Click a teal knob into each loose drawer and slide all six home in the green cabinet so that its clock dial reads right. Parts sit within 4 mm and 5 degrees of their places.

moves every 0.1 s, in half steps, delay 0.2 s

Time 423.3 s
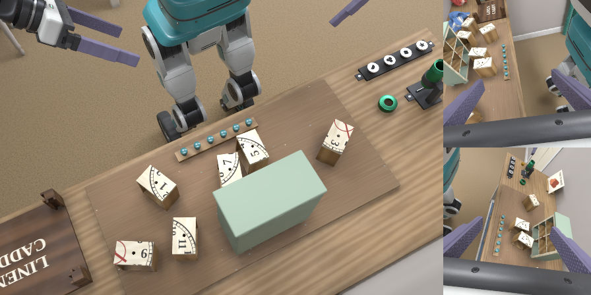C566 R450679385577563509541462417128e363683426 L557703433431565467459503591128e616708512

hold
B505500497
B517500490
B530500483
B534499481
B526499485
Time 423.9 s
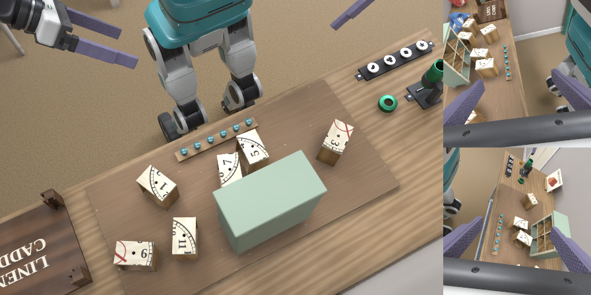C566 R450679380578563507538462416128e364683424 L558703426431565469462504592128e619708502

hold
hold
hold
hold
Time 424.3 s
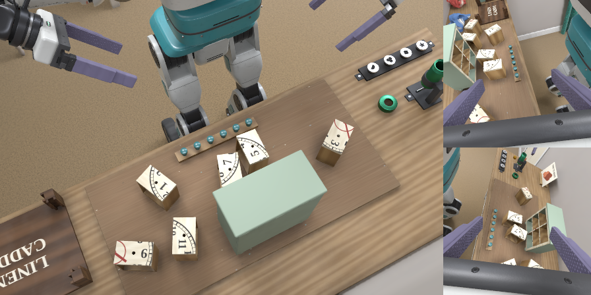C566 R450679375578563505536462415128e366683421 L560703417430565471464503593128e622708492

hold
hold
hold
hold
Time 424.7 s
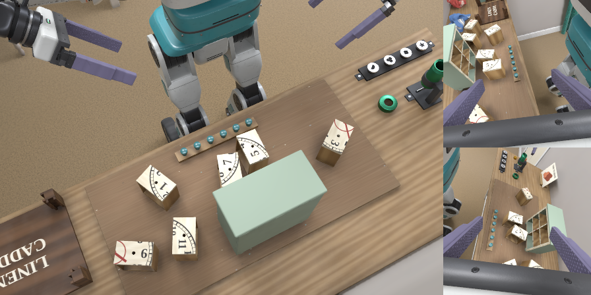C566 R450679375578563505536462415128e365683421 L560703418430565471464503593128e622708493

L487526487502498501460
L475556475502496501460
L465578465504496499460
L459590459504494499500
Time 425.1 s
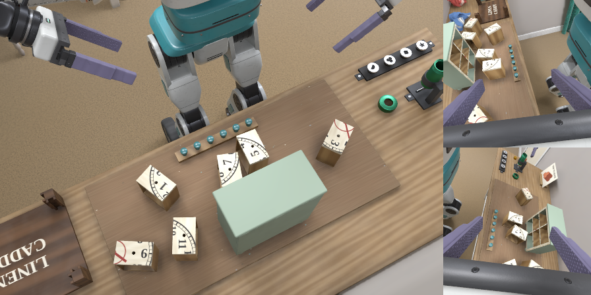C566 R450679375578563505536462415128e365683421 L557709415430565470463502593128e622710492

L453596457504494499460
L452598459504494499460
L449598462503494497460
L448598466501496496469
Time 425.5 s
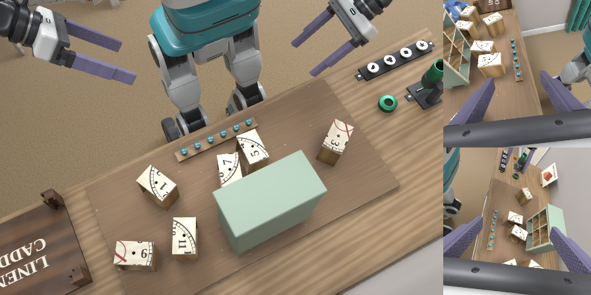C566 R450679375578563505536462415128e365683421 L547730406431566470459499591066e618719488

L444598471
L441598474499498496500
L441596476
L439592480
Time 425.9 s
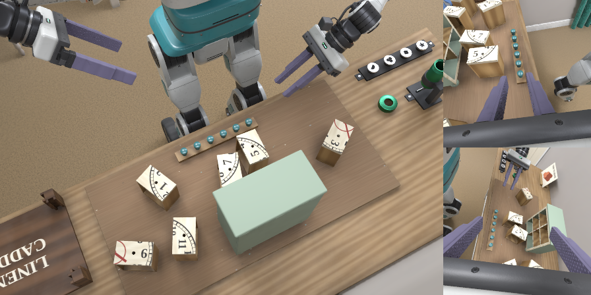C566 R450679375578563505536462415128e365683421 L535751399434568470458499591035e613729482

L447582482499498497500
L456566486
L475536492
L492512497500500500500
